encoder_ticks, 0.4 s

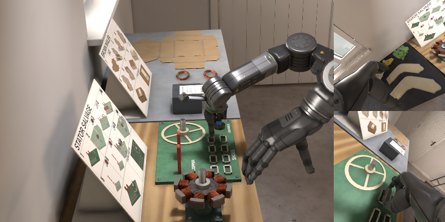R joints 121 44 -121 76 -105 95 -59, 600 -432 53, 0 -1 -100, -4 -100 1, 18, tips 15 24 124, 15 70 125, 6 45 63, -10 42 56, -22 42 51. L joints 135 51 -75 91 -93 101 -141, 527 282 360, -1 0 -100, -100 0 1, 96, tips 15 12 123, 21 -106 124, 4 -106 125, -13 -107 122, -28 -104 102. Torso joints 142. Base. Camera 723 1145 939, 1 -89 -45, -100 1 -5
3430,2553,676,2914,851,3133,1372,18,15,24,124,15,70,125,6,45,63,-10,42,56,-22,42,51,3580,2633,1198,3083,987,3199,441,96,15,12,123,21,-106,124,4,-106,125,-13,-107,122,-28,-104,102,142,0,0,2048

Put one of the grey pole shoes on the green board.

3412,2550,675,2909,846,3119,1380,3,16,40,120,17,54,122,6,45,63,-10,42,56,-22,42,51,3580,2634,1198,3084,987,3199,441,96,15,12,123,21,-106,124,4,-106,125,-13,-107,122,-28,-104,102,142,0,0,2048
